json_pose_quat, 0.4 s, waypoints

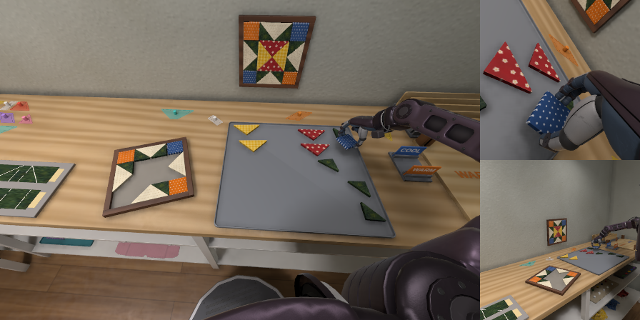R 451 -521 51, 0 0 -100, 99 11 0, 51, tips 13 8 105, 20 73 106, 5 72 105, -9 35 51, -18 34 47. Base. Head -17 52. Camera 123 -26 519, 59 -18 -78, -29 -96 0
{"arm": {"position": [0.451, -0.521, 0.051], "rotation": [0.002, 0.668, 0.745, -0.001], "gripper": 0.051, "thumb": [0.013, 0.008, 0.105], "index": [0.020, 0.073, 0.106], "middle": [0.005, 0.072, 0.105], "ring": [-0.009, 0.035, 0.051], "little": [-0.018, 0.034, 0.047]}, "base": [0.000, 0.000, 0.000], "head": [-0.299, 0.900]}

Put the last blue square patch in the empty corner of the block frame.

{"arm": {"position": [0.455, -0.373, 0.081], "rotation": [-0.001, 0.556, 0.831, 0.000], "gripper": 0.037, "thumb": [0.013, 0.013, 0.104], "index": [0.020, 0.072, 0.106], "middle": [0.005, 0.070, 0.105]}}
